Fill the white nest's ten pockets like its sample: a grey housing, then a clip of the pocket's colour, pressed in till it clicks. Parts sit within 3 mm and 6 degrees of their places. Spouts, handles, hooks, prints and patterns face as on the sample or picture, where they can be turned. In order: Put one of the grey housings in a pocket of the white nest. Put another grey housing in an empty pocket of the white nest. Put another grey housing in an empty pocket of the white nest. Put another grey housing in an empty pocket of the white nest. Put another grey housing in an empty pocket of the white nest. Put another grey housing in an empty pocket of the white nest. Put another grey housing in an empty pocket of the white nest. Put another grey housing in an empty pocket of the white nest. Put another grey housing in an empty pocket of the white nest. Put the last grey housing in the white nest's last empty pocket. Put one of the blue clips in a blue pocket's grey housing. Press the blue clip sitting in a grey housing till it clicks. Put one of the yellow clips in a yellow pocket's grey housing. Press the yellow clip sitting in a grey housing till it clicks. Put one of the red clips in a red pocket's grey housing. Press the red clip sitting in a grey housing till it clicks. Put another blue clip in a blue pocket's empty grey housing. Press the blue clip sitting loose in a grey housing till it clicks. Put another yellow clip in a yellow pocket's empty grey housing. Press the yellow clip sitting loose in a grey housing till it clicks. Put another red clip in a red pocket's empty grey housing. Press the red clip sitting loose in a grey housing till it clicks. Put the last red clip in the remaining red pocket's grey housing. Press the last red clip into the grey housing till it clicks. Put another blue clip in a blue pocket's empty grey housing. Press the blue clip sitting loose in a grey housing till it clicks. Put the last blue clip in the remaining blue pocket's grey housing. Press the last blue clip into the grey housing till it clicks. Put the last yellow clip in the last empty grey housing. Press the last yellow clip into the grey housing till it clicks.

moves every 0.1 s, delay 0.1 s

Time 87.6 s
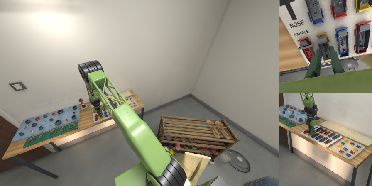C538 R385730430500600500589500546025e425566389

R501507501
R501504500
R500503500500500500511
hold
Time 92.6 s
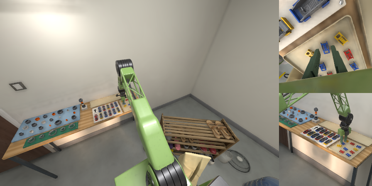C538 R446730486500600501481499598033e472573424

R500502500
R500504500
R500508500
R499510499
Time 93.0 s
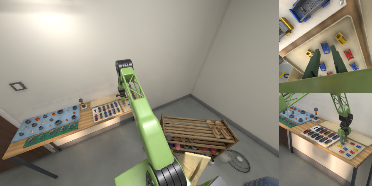C538 R446731486500600501481499598033e472573424

R500509499
R500505500500500500482
R501502501
hold
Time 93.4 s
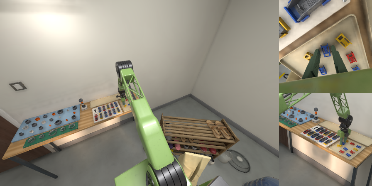C538 R446734486500600500481500598031e472576425

R501500500
hold
hold
R500500500500500500496
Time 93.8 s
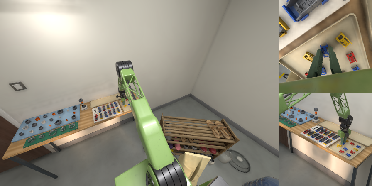C538 R446734486500600501481499598019e472576425

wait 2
R500495500
R499489500500499500500
R493478497500495500500
R485472494499489500500
R470475488500479500500
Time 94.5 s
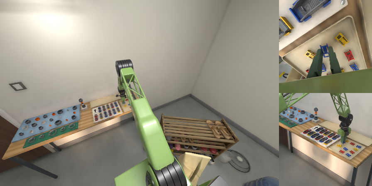C538 R444728485500600500476500597019e471570422

R456484483500469500500
R445494478500463499500
R442498478500460500500
R442500477500459500500
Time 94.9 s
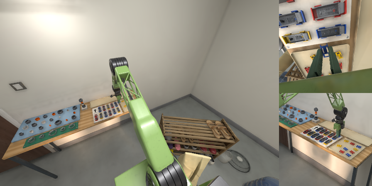C538 R428722479500600500440500580019e461567416

R443500478500459500500
R442501478500460500500
R442501478500460500500
R442500477500459500500
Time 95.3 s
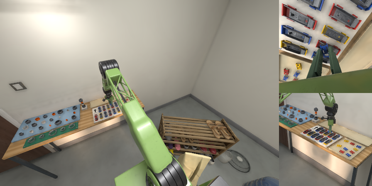C538 R401722468500600500403500525019e441571406

R443500477500459500500
R447502479500463500500
R454506483500468501500
R470509488500478501500
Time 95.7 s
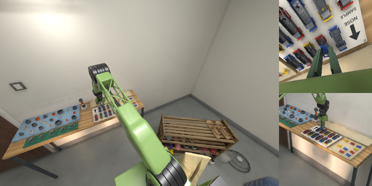C538 R378723458501600500405501469019e428576398

R485509494500488500500
R494507498
R498504499
R500502500
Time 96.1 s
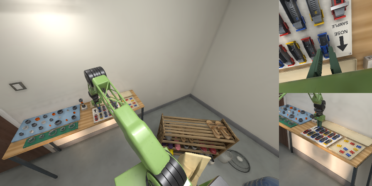C538 R371726456500600500411500454019e425579397

hold
hold
hold
hold
R500502500500499500500
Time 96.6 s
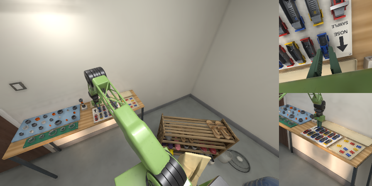C538 R371726456500600500411500454019e425579397

R500504500
R500505500
R500504500
R501503501
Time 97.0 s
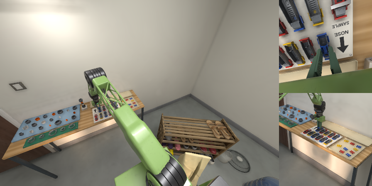C538 R371728456500600500412500453019e425580397

R502502501
R501502501
R499503500
R499503499
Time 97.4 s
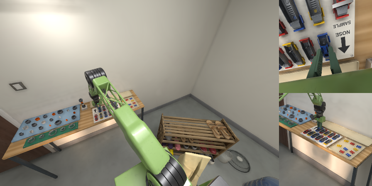C538 R372729456500600500412500453019e425581397

R499503499
hold
hold
hold
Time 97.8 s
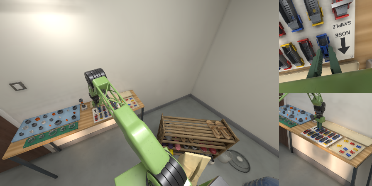C538 R371730456500600500412500453019e424582397

hold
R500500500500500500510
R500500500500500500504
hold
hold
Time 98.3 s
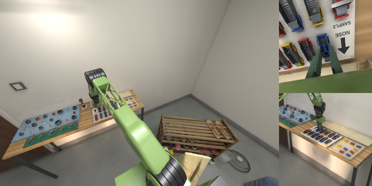C538 R371730456500600500412500453023e424582397

R501499500
R501498501
R503498502
R506499504
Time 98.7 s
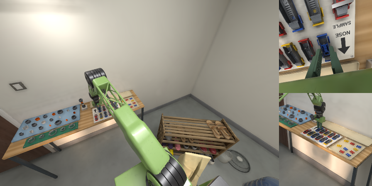C538 R372729456500600500412500453023e425581398

R508500504
R506501504
R503503502
R501506501
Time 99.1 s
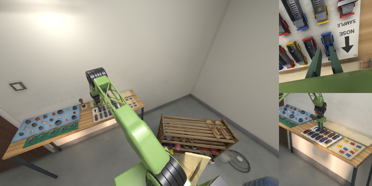C538 R374730458500600500412500453023e426581399

R501507500
R501506499
R501510498
R502515498
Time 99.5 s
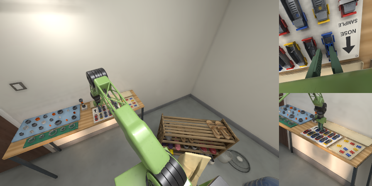C538 R374731458499600501412500453022e426582399

R502517498
R502517498
R502513498
R502505499
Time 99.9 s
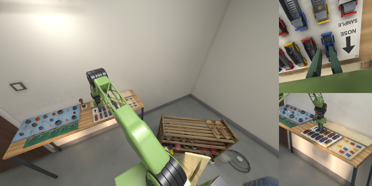C538 R374731458498600501411499454021e426582400

R502502499
hold
R501502499500500499500
hold
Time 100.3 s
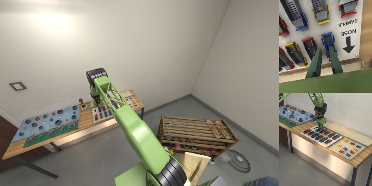C538 R374731458499600500411500454023e426582399

hold
R501498499
R503493500500499500500
R510485502500493500500
R519481504500486500510
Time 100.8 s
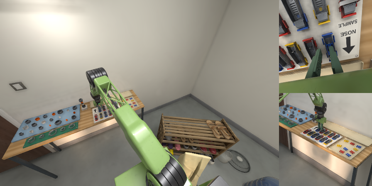C538 R375729458499600500412500452023e428579399

R533487507500477499500
R544495509500469499500
R550500510500465500500
R550500510500464500500
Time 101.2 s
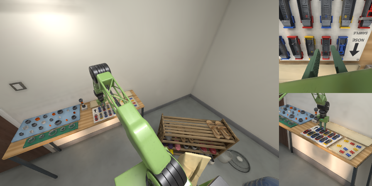C538 R388724460500600500431500428033e435573401

R549499510500464500500
R549500510500464499500
R549500511500464499500
R549501510500465499500
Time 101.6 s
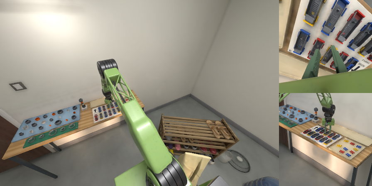C538 R411724466500600500484500401033e450567409

R549500510500465500500
R549500510500464500500
R549500511500464499500
R548502510500465499500
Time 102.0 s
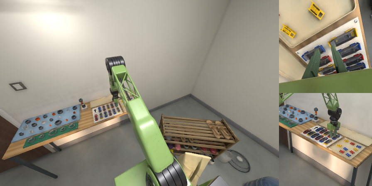C538 R432724470499600500535501406033e463563415

R546505509500466500500
R541509508500471500500
R527512506500481499500
R512512503500490499500
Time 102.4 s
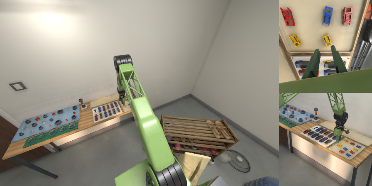C538 R450727474499600500572500431033e474564421

R504509501
R501505500
hold
hold
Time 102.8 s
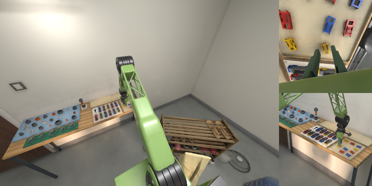C538 R452730475500600500576500435033e474566422

hold
R500502500
R499504500
R499507500
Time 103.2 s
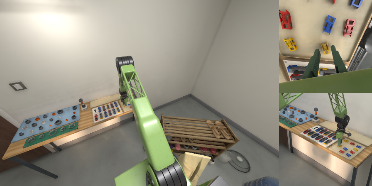C538 R452731475500600500576500435033e474567422

R499509500
R500509500
R500506500500500500482
R500502499
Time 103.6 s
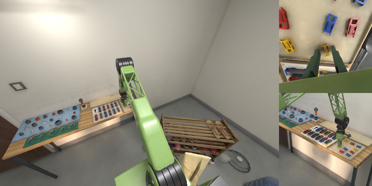C538 R452734475500600500576500435033e473569423

R499501498
hold
hold
hold
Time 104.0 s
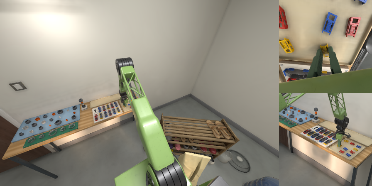C538 R452734474500600500576500435019e473569423

R500500500500500500496
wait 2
R500496500
R499490500500501500500
R494478496500505500500
R487471492500511500500
R475475484500520500500
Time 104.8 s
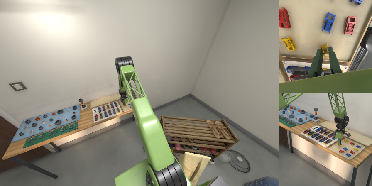C538 R450728473500600500573500431019e472563419

R465485477499529500500
R458493473499534500500
R458496473500535500500
R458500473500535501500
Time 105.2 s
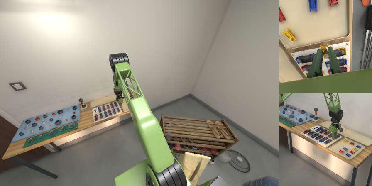C538 R435722463500600500537500407019e461558411

R458501474500534501500
R459500474500534500500
R459500473500535500500
R458500473499535501500
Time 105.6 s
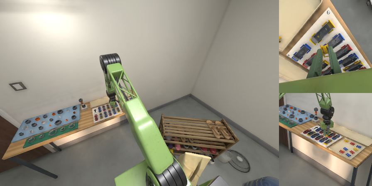C538 R418722452500600500487500401019e448558403

R458500473499535501500
R459500474500535500500
R459501474500534500500
R459502474500534500500
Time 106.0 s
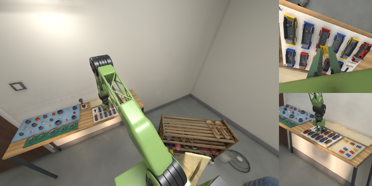C538 R400722440500600500440500420019e436559394

R460504474500534500500
R469507481500525501500
R483509489500514501500
R494508496499506501500
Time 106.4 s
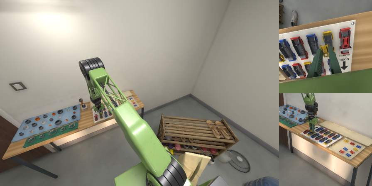C538 R386724431500600501413500450019e427562388

R498505499
R500502500500500500500
hold
hold
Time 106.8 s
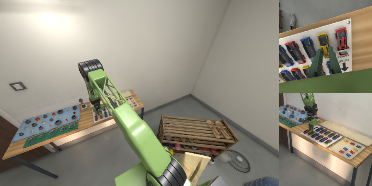C538 R385726430499600500412500453019e426563388

hold
hold
R500502500
R500504500500501500500
R500506500
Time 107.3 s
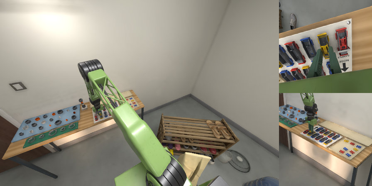C538 R385727430500600500411500454019e426563388

R500505500
R501503501
R502502501
R501502500
